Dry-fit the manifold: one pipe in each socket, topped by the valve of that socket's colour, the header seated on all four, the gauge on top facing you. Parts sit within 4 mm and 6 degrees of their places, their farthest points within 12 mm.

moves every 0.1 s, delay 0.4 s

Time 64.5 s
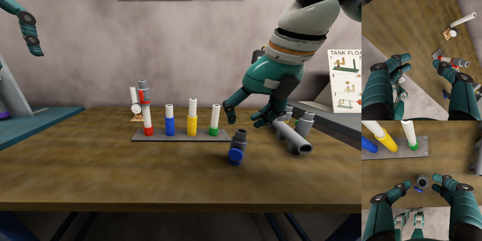C525 R542535316501590543600499499039t500471645i512527646m488527646e610500267 L425498310500591542564467569045t500532646i512470647m488470646e368458238 E500525

R500507500i500496500m500495500
Rt500503500i500496500m500495500
Rt500503500i500496500m500499500
Rt500503501i500496501m500501500
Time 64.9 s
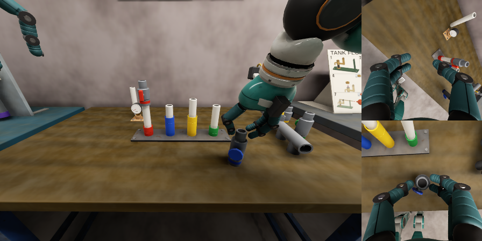C525 R542543316501590543600499499030t500476645i512523646m488521646e610503265 L425499310500591542564468569045t500532646i512470647m488470646e368458238 E500525

Rt500498501i500496501
Ri500496500
Rt500510496i500493497m500492497
Rt500520492i500488494m500485495
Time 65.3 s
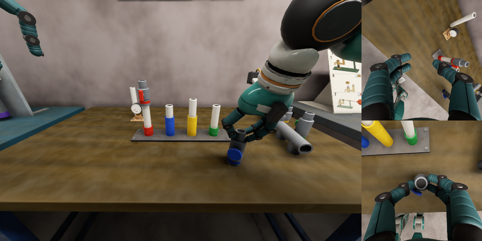C525 R542544316501590543600499499023t500479645i512519646m488518647e610504265 L425499310500591542564467569045t500532646i512470647m488470646e368458238 E500525

Rt500514495i500492496m500490497
Rt500514495i500489496m500488497
R499498501t500517493i500485494m500486495
R496487502500498500500t500519492i500483493m500484494
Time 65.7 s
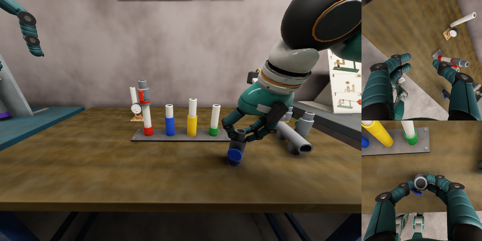C525 R542544316501590543600499499020t500479645i512516646m488517646e610504265 L425499310500591542564468569045t500532646i512470647m488470646e368458238 E500525

R491474503500495499500t500520491i500482492e493491511
R481465506500492499500t500518493i500484494m500487495
R470463510500490499500t500518492m500486494
R463464515500490499500t500521490i500482492m500484493
